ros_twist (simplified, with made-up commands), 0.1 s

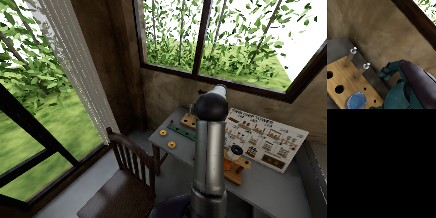R 649 -288 1014, -1 0 -100, 93 -38 -1, 68, tips 15 5 124, 24 89 126, 6 88 125, -10 41 66, -22 39 60. Base. Camera 28 141 1528, 78 -11 -62, -14 -99 0

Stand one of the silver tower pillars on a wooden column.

twist: {linear: {x: 0.192, y: 0.009, z: -0.132}, angular: {x: 0.00, y: 0.00, z: 0.00}}
gripper: {position: 0.069}
thumb: {thumb_x: 0.000, thumb_y: 0.000, thumb_z: 0.000}
index: {index_x: 0.000, index_y: 0.000, index_z: 0.000}
middle: {middle_x: 0.000, middle_y: 0.000, middle_z: 0.000}
ring: {ring_x: 0.000, ring_y: 0.000, ring_z: 0.000}
little: {little_x: 0.000, little_y: 0.000, little_z: 0.000}
cmd_vel: {linear: {x: 0.000, y: 0.000}, angular: {z: 0.00}}
